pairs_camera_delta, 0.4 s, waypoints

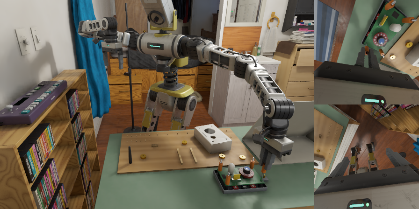R -234 -211 1091, 1 92 40, -78 -25 58, 110. L 368 204 691, 1 92 40, -35 -37 86, 12. Base. Camera 569, 0 -92 -40

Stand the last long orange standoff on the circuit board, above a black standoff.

R: position x=+0 y=+0 z=+0 | L: position x=+0 y=+20 z=+9 grip=-4 | base forward=+0 left=+0 turn_left=+0.0
